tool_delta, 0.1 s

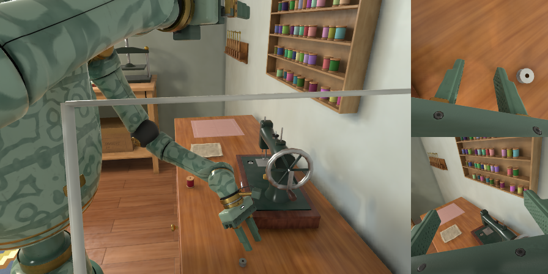R 15 -12 544, 47 7 88, 88 -5 -47, 110. L 133 595 614, 43 81 -39, -66 -1 -75, 40. Camera 619, 0 39 92, 100 1 0

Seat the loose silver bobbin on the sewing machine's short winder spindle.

R500500500 L505528490494500509506
